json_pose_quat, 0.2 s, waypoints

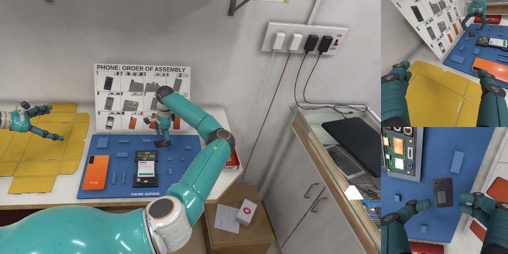R 588 -289 34, 1 0 -100, 99 17 1, 46, tips 0 -32 130, 12 31 131, -12 31 131. L 580 127 155, 43 -75 -50, -90 -40 -18, 126, tips 0 75 145, 12 -74 147, -12 -74 147. Base. Camera -247 -166 849, 73 -21 -65, -19 -98 11
{"right": {"position": [0.588, -0.289, 0.034], "rotation": [0.005, 0.645, 0.764, 0.004], "gripper": 0.046, "thumb": [0.000, -0.032, 0.130], "index": [0.012, 0.031, 0.131], "middle": [-0.012, 0.031, 0.131]}, "left": {"position": [0.580, 0.127, 0.155], "rotation": [0.202, 0.699, -0.511, 0.457], "gripper": 0.126, "thumb": [0.000, 0.075, 0.145], "index": [0.012, -0.074, 0.147], "middle": [-0.012, -0.074, 0.147]}, "base": [0.000, 0.000, 0.000]}

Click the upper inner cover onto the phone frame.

{"right": {"position": [0.589, -0.288, 0.026], "rotation": [0.007, 0.640, 0.768, 0.008]}}
